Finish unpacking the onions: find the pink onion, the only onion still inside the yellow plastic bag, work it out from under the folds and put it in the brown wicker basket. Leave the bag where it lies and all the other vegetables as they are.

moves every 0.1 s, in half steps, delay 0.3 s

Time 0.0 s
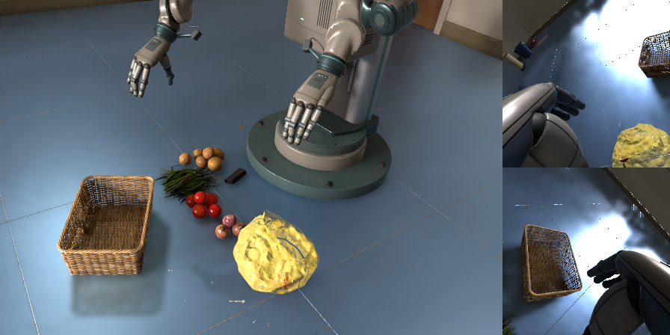C537 R438644528500600500438500422093t515490622i521603619m504605623r487605619l472601598e487531591 L536632462501600500562499578093t515510622i521397619m504395623r487394619l472398598e566519534

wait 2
Li501500500r500508502l500502501
Li502500500m501500500r500536501l501519507
Li502500500m502500500r501558485l504543503
Lr503559464l508560482
Lr504537463l509547467
Lr503515473
Lr501502490l503506488
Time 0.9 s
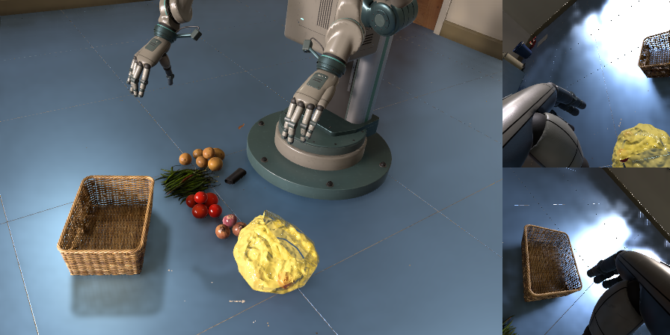C537 R438644528500600500438500422093t515490622i521603619m504605623r487605619l472601598e487531591 L536632462501600500562499578093t515510622i523397619m505395623r487431620l473420605e566519534

Lt500499500m500501500r500501495l502502494
R498500504 L496502496500496504500l501501498
R494500508 L492508488500490508500t500499500i500501500r500501497l501500497e486506491
R487500514 L489514480499484514500t500495501i500502501m500502501e479512481
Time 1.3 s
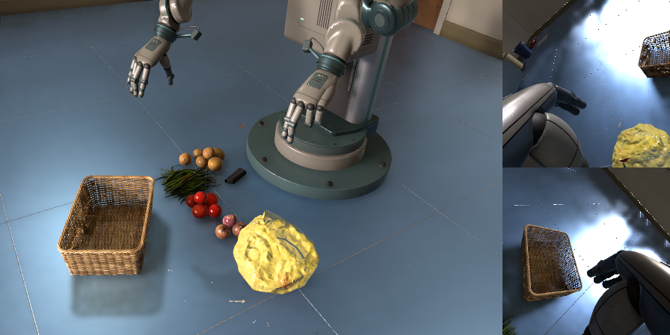C537 R438644528500600500438500422093t515490622i521603619m504605623r487605619l472601598e487531591 L536632462501600500562499578093t515510622i523397619m506395623r491468581l481467574e566519534

R483500519 L485520473499478520500t500487502i500505502m500507501r500501496l501500497e467518477
R481500523 L481520471499474524500t500494501i500502501m500503500r500500499l501500500e463522475
R479500523 L483522473499472526500t500481501i500508502m500510500r500501497l501500498e467522471
R479500523 L485524475499472526500t500500499i500502501m500501500r500500501l500500501e473522469
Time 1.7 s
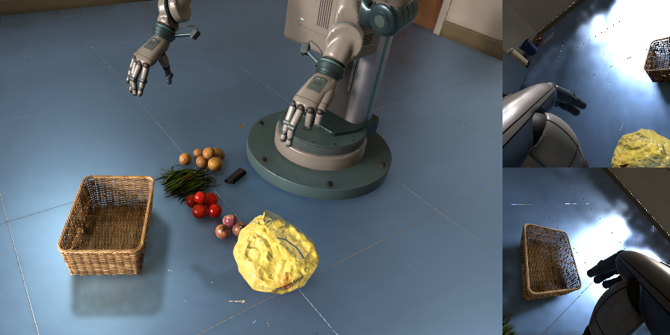C537 R437644529499600500438500422093t515490622i521603619m504605623r487605619l472601598e486531593 L535633460495600500557503582093t515508622i523398619m506396623r491468579l482468570e563520532

R479500523 L487524477499472524500t500489500i500508502m500507500r500501497l501500499e479520467
R481500523 L489522482497472524500t500510498i500498500m500497499r500500501l500500502e485518467
R481500523 L493522486497470526500t500507499i500499500m500499499e489518464
R481500523 L496522490499472524500e494516460
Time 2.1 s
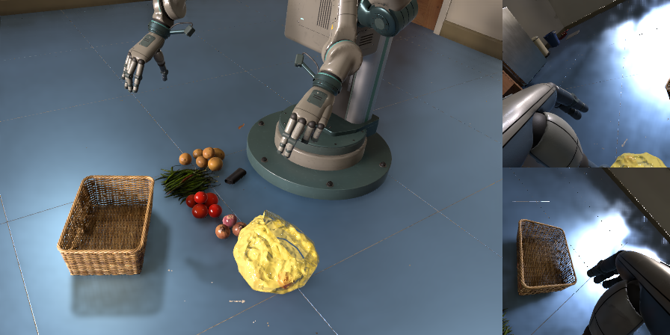C537 R433644534500600500438500422093t515490622i521603619m504605623r487605619l472601598e483532598 L530638453477597497537512592074t515493624i523404621m506405624r491469577l482468569e557525525

R479500523 L498524494499472524500t500502499i500501500m500501500e494518460
R481500519 L502524498499472526500t500497500i500502500m500502500
R485502515 L506526504499472524500t500488500i500506501m500506500r500501497l501500498
R492500510 L510524508499472524500t500497500i500503501m500502500r500499500l501499500
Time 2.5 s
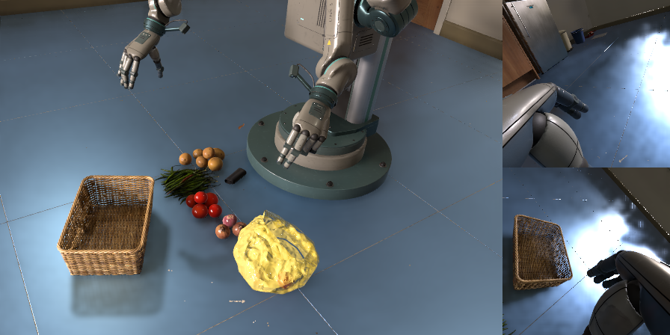C537 R429644539500600500438500422093t515490622i521603619m504605623r487605619l472601598e480533604 L528643450461591489514517597082t515500623i523404621m506404623r491469578l481468570e555528517

R498500504 L513524515499472526500m500502500l501499501
L515524519499472526500r500500501
L519524523499472524500i500501500l500500501
L523526527499472524500t500497500i500502500m500503500
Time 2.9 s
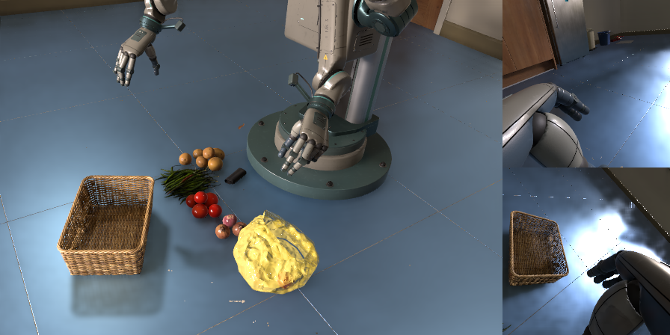C537 R426645543500600500438500422093t515490622i521603619m504605623r487605619l472601598e478534608 L529648450448583479490519598070t515493622i523409622m506408623r491469577l482468569e550534512

L525526531499472524500t501486500i500507501m500508500r500501496l501501498
L527526535499472524500t500495500i500504501m500503500r500500499l501500500
L528526539499472524500t500502500i500501500m501501500
L530526541499472526500t500504500i500501500m500501500
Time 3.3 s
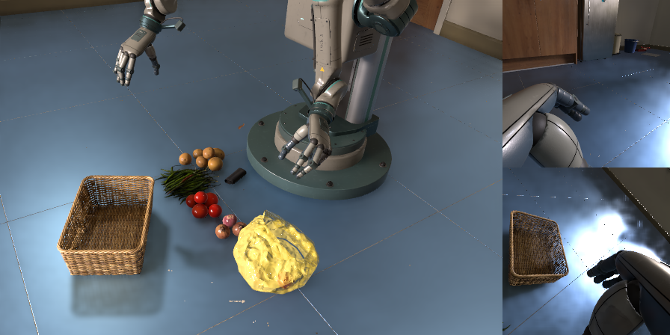C537 R426644543500600500438500422093t515490622i521603619m504605623r487605619l472601598e478534608 L533653454439572466466515593072t515496622i523409622m506409623r491469578l482468570e545541508

L532524541499472526500t500494499i500505500m500505499r500500498l501500499
L529522537499476522500t500495500i500501500m500504500r499500500l500500501
L521518529499482516500t500501500m500499500r500500501
L513510517500490510500r500500501
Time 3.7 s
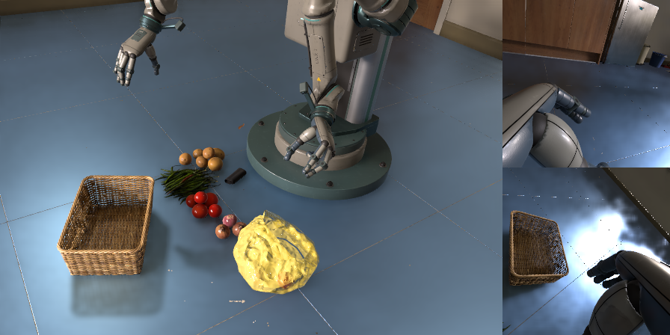C537 R426644543500600500438500422093t515490622i521603619m504605623r487605619l472601598e478534608 L539658462436560452445508583064t515492622i523413623m506413623r492469578l482468570e540551505

L506504506i500499500
hold
hold
hold
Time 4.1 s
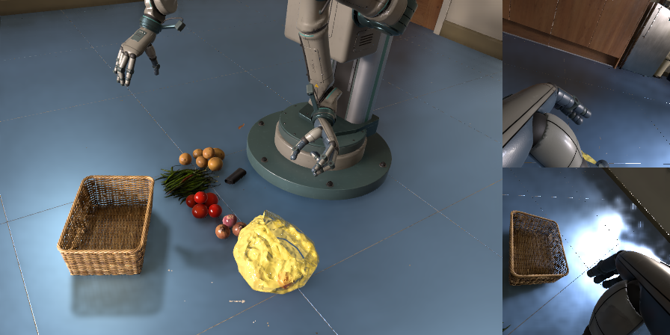C537 R426645543500600500438500422093t515490622i521603619m504605623r487605619l472601598e478534608 L544661468436551443433500575060t515490622i523415623m506414623r491469578l482468570e537558503

R500502500 L500502500
R500512500e500512500 L500512500e498508506
R500524500e500524500 L500524500e500520506
R500534500e502534502 L500534500e502530502
R500542500e500542500 L500542500e502540500
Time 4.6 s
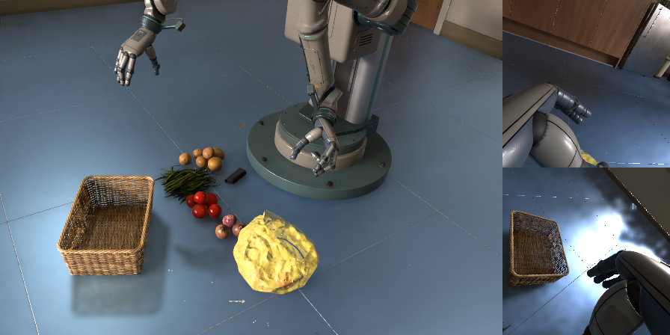C537 R426645543500600500438500422093t515490622i521603619m504605623r487605619l472601598e478534608 L544661468436551443434500575062t515491622i523414623m506414623r491469578l482468570e537559503

R500550500e496548498 L500550500e498550498
R500554500e496548496 L500554500e496552498
R500550500e496546498 L500550500e498550500
R500542500e500542500 L500542500e500542500
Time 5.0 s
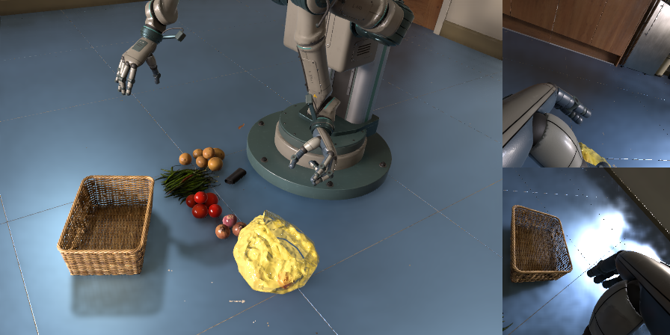C537 R426653543500600500438500422093t515490622i521603619m504605623r487605619l472601598e478541608 L544670468436551443434500575062t515491622i523414623m506414623r491469578l482468570e537566503

R500542500e500542500 L500542500e500540500
R500542500e500542500 L500542500e500540500
R500542500e500542500 L500544500e500542500
R500542500e500542500 L500542500e500540500
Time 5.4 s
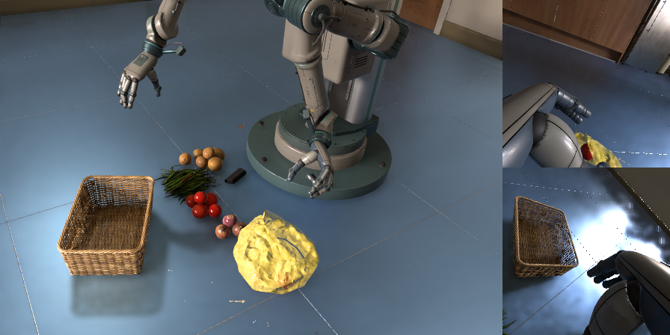C537 R426664543500600500438500422093t515490622i521603619m504605623r487605619l472601598e477552607 L544680468436551443434500575062t515491622i523414623m506414623r491469578l482468570e536577503

R500542500e500542500 L500542500e500540500
R500540500e500542500 L500540500e502538500
R500542500e500542500 L500542500e500540500
R500540500e500540500 L500540500e502538500
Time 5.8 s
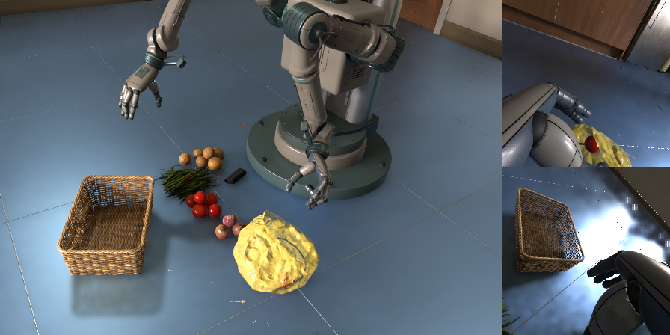C537 R426673543500600500438500422093t515490622i521603619m504605623r487605619l472601598e477561607 L544690468436551443434500575062t515491622i523414623m506414623r491469578l482468570e536586503

R500542500e500542500 L500542500e500540500
R500542500e500542500 L500544500e500542500
R500542500e500542500 L500542500e500540500
R500534500e502538502 L500534500e504532500
